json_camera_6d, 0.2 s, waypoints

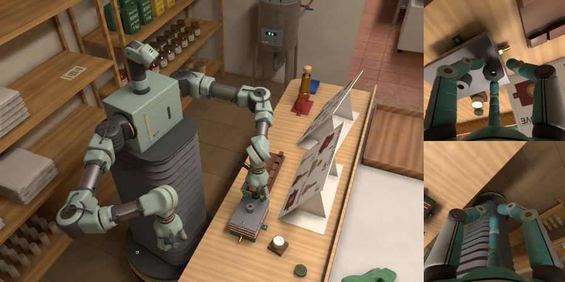R -138 354 1260, 5 74 67, -99 -7 15, 14, tips 0 -15 147, 13 8 147, -13 8 146. L 184 220 1499, 5 74 67, 35 -64 68, 46, tips 0 31 146, 27 -15 146, -27 -16 146. Base. Camera 1278, -5 -74 -67
{"right": {"position": [-0.138, 0.354, 1.260], "rotation": [-0.158, 0.666, -0.729, -0.986, -0.066, 0.153], "gripper": 0.014, "thumb": [0.000, -0.015, 0.147], "index": [0.013, 0.008, 0.147], "middle": [-0.013, 0.008, 0.146]}, "left": {"position": [0.184, 0.220, 1.499], "rotation": [-0.936, -0.198, 0.292, 0.349, -0.641, 0.683], "gripper": 0.046, "thumb": [0.000, 0.031, 0.146], "index": [0.027, -0.015, 0.146], "middle": [-0.027, -0.016, 0.146]}, "base": [0.000, 0.000, 0.000]}

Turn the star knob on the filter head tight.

{"right": {"position": [-0.138, 0.354, 1.260], "rotation": [-0.158, 0.666, -0.730, -0.986, -0.066, 0.153], "gripper": 0.014, "thumb": [0.000, -0.014, 0.147], "index": [0.013, 0.008, 0.147], "middle": [-0.013, 0.008, 0.146]}, "left": {"position": [0.184, 0.220, 1.499], "rotation": [-0.994, -0.022, 0.103, 0.091, -0.670, 0.736], "gripper": 0.046, "thumb": [0.000, 0.031, 0.146], "index": [0.027, -0.015, 0.146], "middle": [-0.026, -0.016, 0.146]}, "base": [0.000, 0.000, 0.000]}
